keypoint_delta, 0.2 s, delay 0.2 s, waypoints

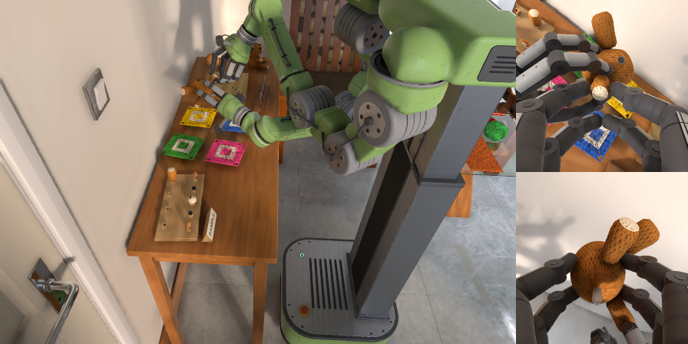R -156 627 1014, -74 -13 66, -34 -78 -53, 38, tips 20 -30 144, 18 24 145, -18 22 145, -18 -30 146. L -113 584 1028, -55 83 1, -44 -31 84, 18, tips 19 15 145, 18 -19 146, -18 -6 142, -18 7 142. Base. Camera 1643, 1 70 72, 100 -2 0

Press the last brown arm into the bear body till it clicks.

R500500500495490493504511509t498547474i500446458m500448458r500561457 L509479494492495514509506483t500511501i500491500m500484503r500515503 B500500500
